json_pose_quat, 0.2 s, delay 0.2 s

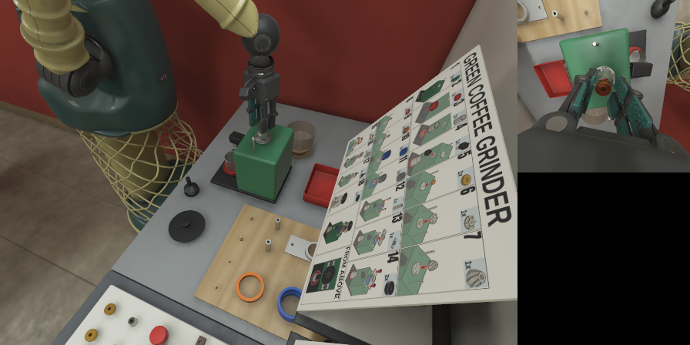R 648 -144 1017, 1 0 -100, -89 46 -1, 32. Camera 878 -715 1491, -26 61 -75, 93 37 -2
{"arm": {"position": [0.648, -0.144, 1.017], "rotation": [0.002, -0.520, 0.854, -0.003], "gripper": 0.032}}

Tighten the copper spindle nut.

{"arm": {"rotation": [0.002, -0.609, 0.793, -0.002], "gripper": 0.037}}
